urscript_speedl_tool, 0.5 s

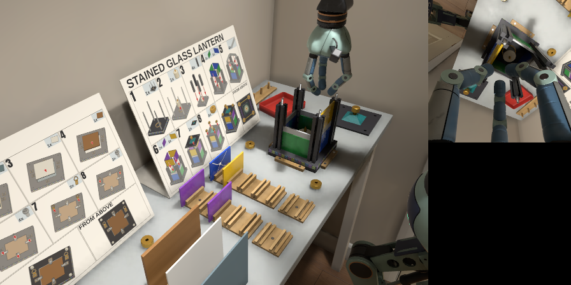R 247 403 776, 3 100 -1, -80 4 59, 20, tips 0 -18 147, 15 9 146, -15 9 147. Base. Camera 1396, -2 58 81, 100 3 0

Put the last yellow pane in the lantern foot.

speedl(in_tool([0.156, 0.109, 0.070, -0.03, 0.01, 0.02]), a=5)
rq_move(220)
set_thumb([0.000, 0.000, 0.000])
set_index([0.000, 0.000, 0.000])
set_middle([0.000, 0.000, 0.000])
set_base([0.000, 0.000, 0.000])
